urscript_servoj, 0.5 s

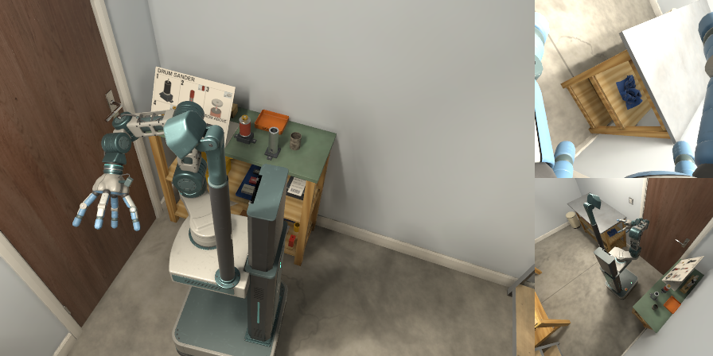R joints 51 -59 -13 126 -76 31 55, 321 185 341, -13 82 -56, 97 23 11, 160, tips 0 -93 158, 93 0 158, 0 93 158, -93 0 158. Torso joints 591. Base. Camera -318 806 1449, 13 -64 -76, -97 -23 3
servoj([0.8861, -1.0301, -0.2228, 2.1997, -1.3200, 0.5491, 0.9614])
rq_move(0)
set_thumb([0.000, -0.093, 0.158])
set_index([0.093, 0.000, 0.158])
set_middle([0.000, 0.093, 0.158])
set_ring([-0.093, 0.000, 0.158])
set_torso([0.591])
set_base([0.000, 0.000, 0.0000])

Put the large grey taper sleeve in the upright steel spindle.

servoj([0.8885, -1.0289, -0.2223, 2.1989, -1.3234, 0.5502, 0.9613])
set_base([0.054, -0.007, -0.2548])
